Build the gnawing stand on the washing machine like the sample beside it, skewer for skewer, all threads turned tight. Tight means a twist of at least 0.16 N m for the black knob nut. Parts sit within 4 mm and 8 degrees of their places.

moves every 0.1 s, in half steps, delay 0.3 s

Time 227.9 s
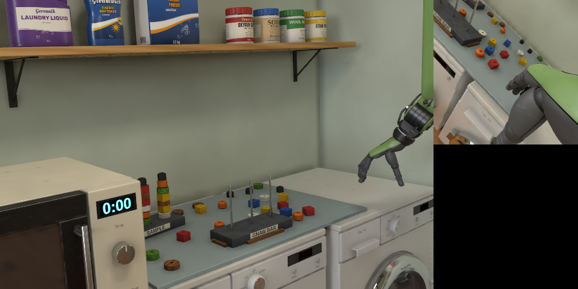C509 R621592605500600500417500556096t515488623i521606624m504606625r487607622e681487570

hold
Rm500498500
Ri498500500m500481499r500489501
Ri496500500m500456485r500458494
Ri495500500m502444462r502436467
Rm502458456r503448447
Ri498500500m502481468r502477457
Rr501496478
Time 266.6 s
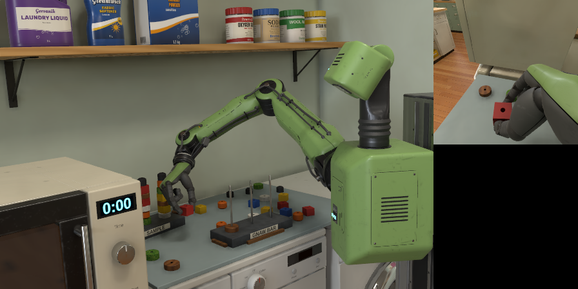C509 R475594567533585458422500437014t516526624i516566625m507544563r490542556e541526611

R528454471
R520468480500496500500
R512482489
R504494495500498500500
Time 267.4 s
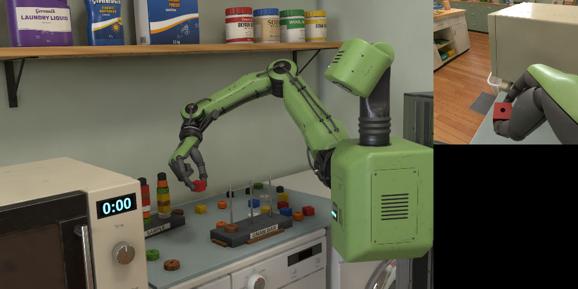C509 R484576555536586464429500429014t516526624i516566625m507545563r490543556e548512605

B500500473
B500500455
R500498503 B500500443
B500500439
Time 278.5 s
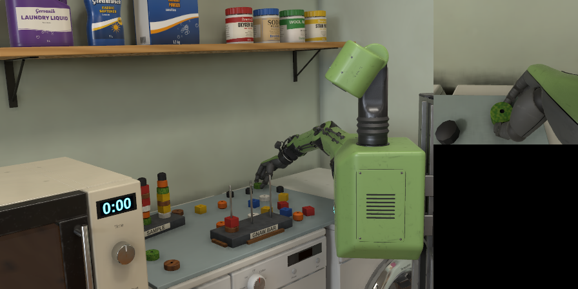C509 R537619712451585479460500592017t515524624i515568625m507543571r490540563e589563632

R487452484497484500500
R476456464495476503500m500500497r500501497
R460464442490466505500
R449472422488456505500
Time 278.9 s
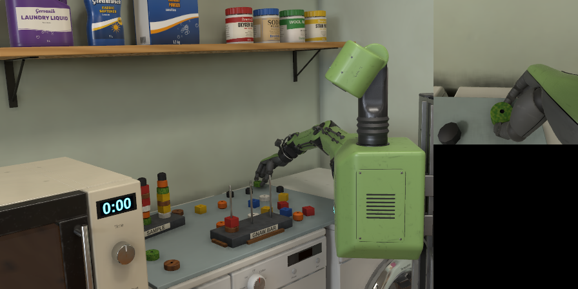C509 R537615712452584477458500591017t515524624i515568625m507543567r490540559e588562632

R442476405488450505500m500501498r500501499
R440478398489450506500
R441476397489450506500
R445474395489452506500
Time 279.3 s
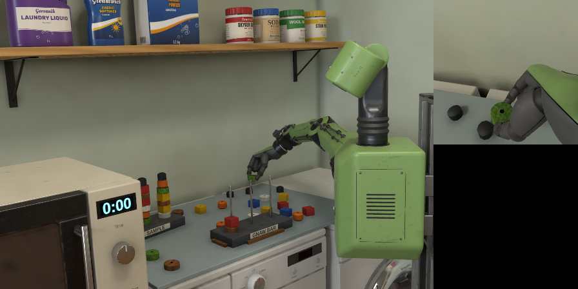C509 R530608703455582464441503580017t515524624i515568625m507543564r490541557e585558632

R448474392490452505500
R450472389492454506500
R453472389493454505500
R457470387495456503500
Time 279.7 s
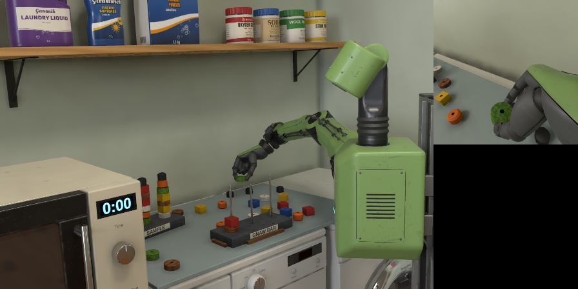C509 R517602677472576441413506549017t515524624i515568625m507544563r490542556e583553631

R459470385496458505500
R463470384498460506500
R468468383500462506500
R474466383502464504500
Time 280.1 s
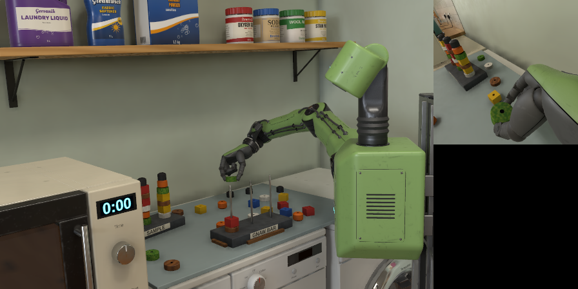C509 R507596653492572431401504516017t515524624i515568625m507544563r490542556e580546630

R478466381505466504500
R482466379506468505500
R488464379509470505500
R495464380512472505500
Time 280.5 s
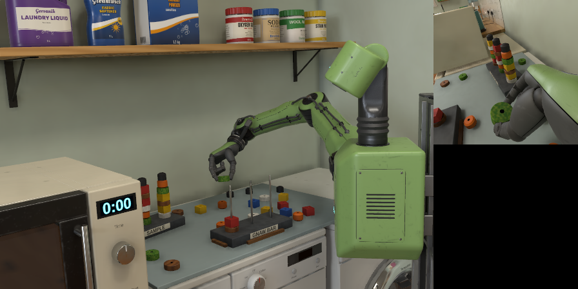C509 R501589628510572432401501486017t515524624i515568625m507544563r490542556e577537627

R501466385513476506500
R508470396515480507500
R510476414512486508500
R512482437510490506500
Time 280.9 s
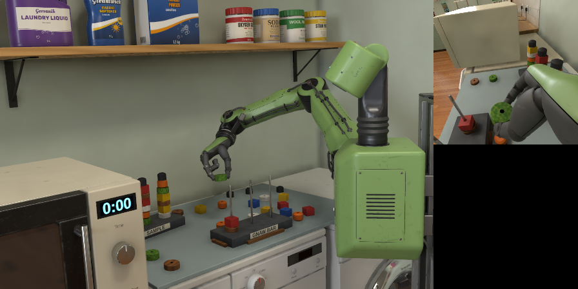C509 R499582602523578441407500464017t515524624i515568625m507544563r490542556e575525622

R508490462
R503496484502498501500
hold
hold
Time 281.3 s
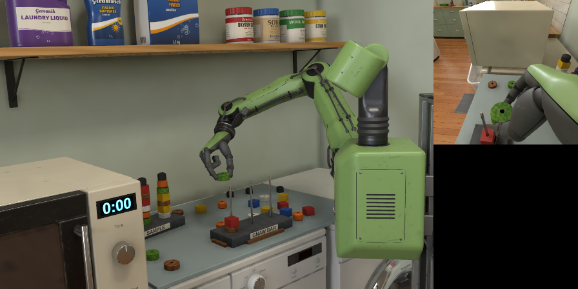C509 R501577584526584453412500452017t515524624i515568625m507544563r490542556e577514615

hold
R507502485500496500500
R515506471500494500500
R516506466500494500500
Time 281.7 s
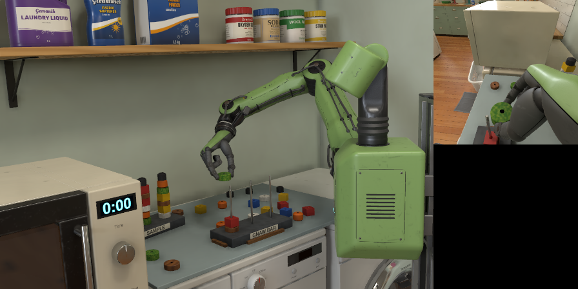C509 R501576582526585454412500452017t515524624i515568625m507544563r490542556e577513614

R512504474500496500500
R507504485
R503506497
R500506500500498500500
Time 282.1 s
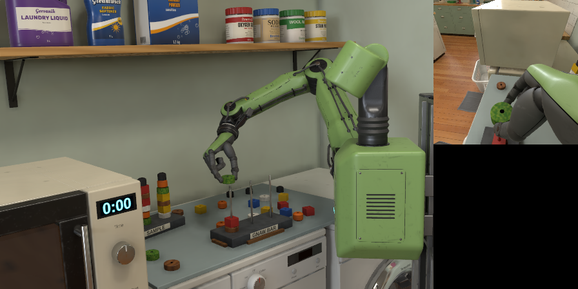C509 R504577576527585455414500449017t515524624i515568625m507544563r490542556e578512614

R500508500
R500508500
R500508500
R500506500
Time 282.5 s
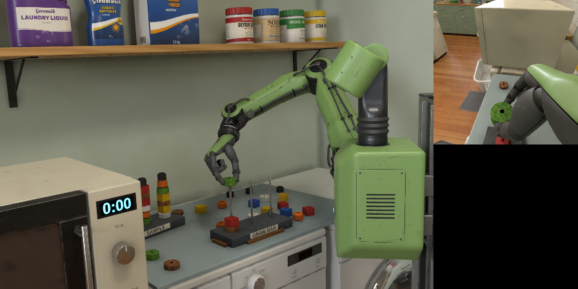C509 R505578576528585455415500448017t515524624i515568625m507544563r490542556e578512614

hold
hold
hold
R501520498500498500500
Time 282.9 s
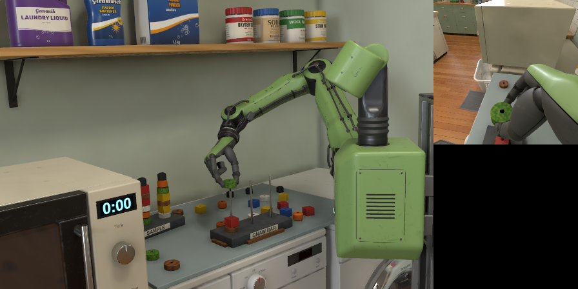C509 R505580576528585455415500447017t515524624i515568625m507544563r490542556e577513614

R501540498500496500500
R500554500500496500500
R500562500
R500562500
R500558500500502500500
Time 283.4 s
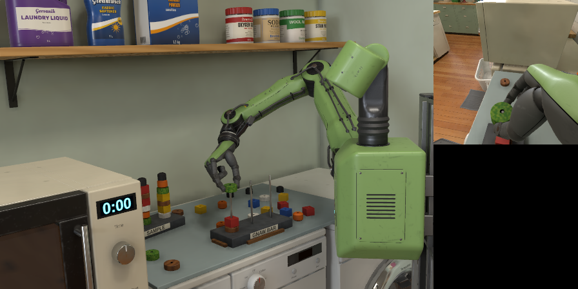C509 R505584575529585455416500446017t515524624i515568625m507544563r490542556e576514615

R500546500500504500500
R500534500
R500518500502502501500
hold
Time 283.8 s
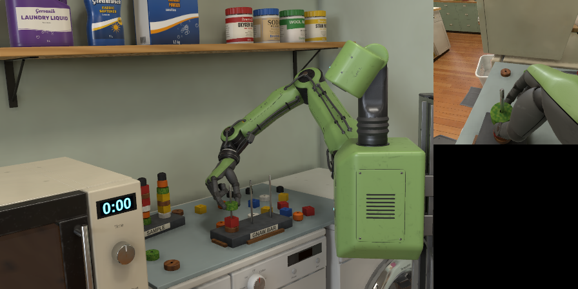C509 R505597575529585455416500446017t515524624i515568625m507544563r490542556e571520618

hold
hold
Rt501508498i501491498
Rt500501500i500499500
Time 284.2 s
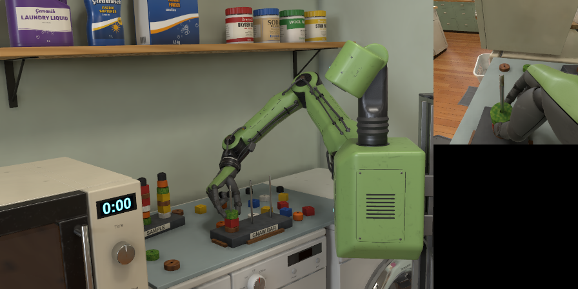C509 R505602575528585455415500447017t515524624i515568625m507544563r490542556e570522619

R501500498t500499500i500502500
R501498498500500500500t500498500i500503500
R500482500500498500500t500497500i500503500
R499464502t500493500i500507500m500499503r500499502
R498464506500498500500t500494500m500499506r500499505
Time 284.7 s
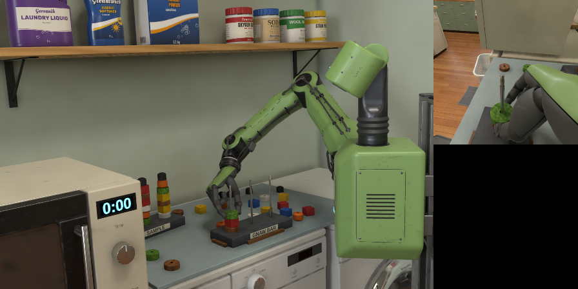C509 R505602575528585455415500447020t515522624i515570625m507544563r490542556e570522619

R497472513498500499500m500498507r500499506
R491486526496504499500m499500506r500499506
R486500541496506499500m499501505r500499505
R483522554497510500500m500501504
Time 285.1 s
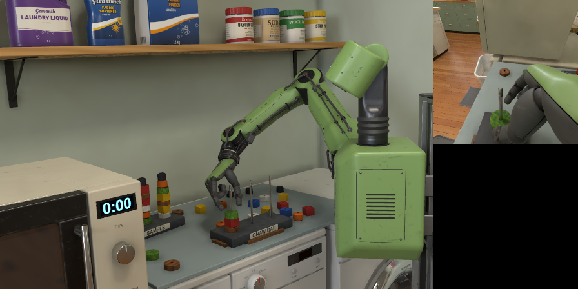C509 R505596576529585455416500446029t515516624i515577625m507543567r490541559e571519618

R480538560497514500500r500500502
R482548561500516500500
R483552557506516500500m500500501
R485544545506514500500
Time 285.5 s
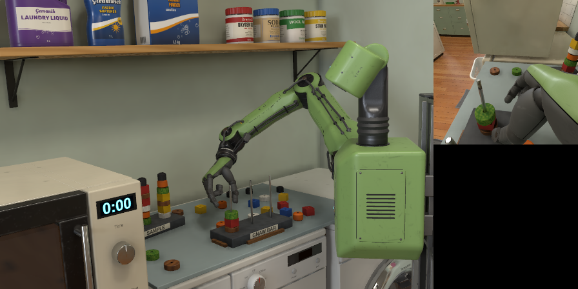C509 R501597586526583451413499451030t515515624i515578625m506544573r490540565e571523620

R488532529506512500500
R493518515504506501500
hold
hold
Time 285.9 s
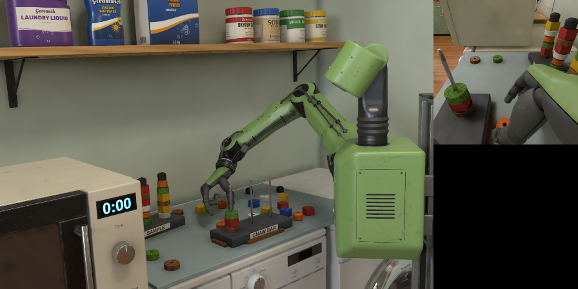C509 R498607596522584450408500460030t515515624i515578625m507544574r490540566e570530623

hold
hold
R502520494500504500500t500504500i500496500
R505540491500508500500t500505500i500495500
R504542495500512500500
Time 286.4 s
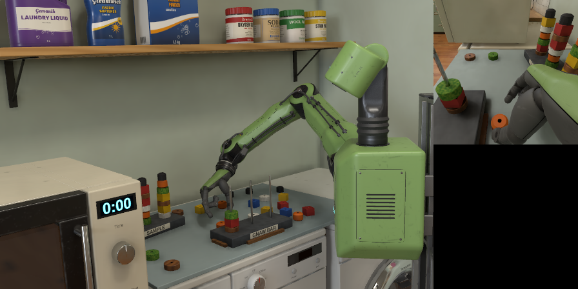C509 R497609598520585451407500463030t515515624i515578625m506544574r490540566e569531624

R503534500500512500500t500504500i500495500
R501520498t500504500i500495500
hold
R500500500t500504500i500495500
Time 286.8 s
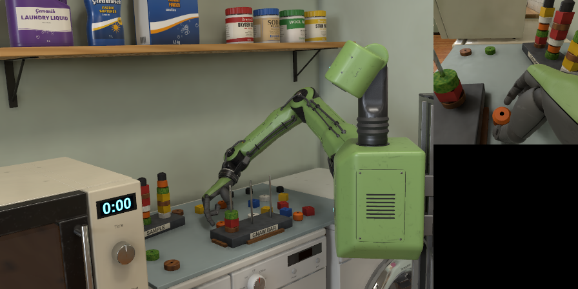C509 R498615597517585450405500467024t515519624i515573625m506544574r490540566e570534625

Rt500504500i500495500
Rt500504500i500495500
Rt500504500i500495500
Rt500503499i500497499
